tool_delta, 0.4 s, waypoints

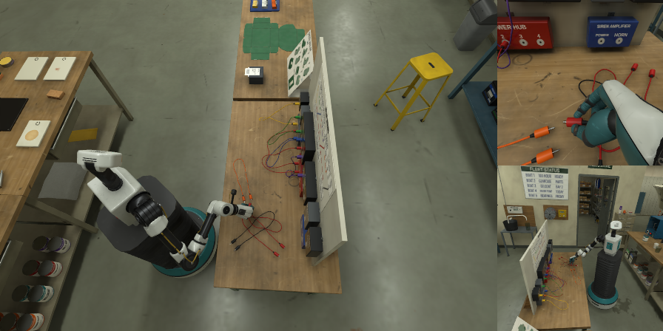R -66 1498 522, 18 83 52, 91 6 -42, 3, tips 12 32 124, 17 55 125, 7 45 63, -10 43 56, -23 42 51. Base. Camera 1562, -4 88 47, 100 5 0

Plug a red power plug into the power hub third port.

R492503519480524517497t508530487i506470483m500500500r500500500l500500500 B500500500
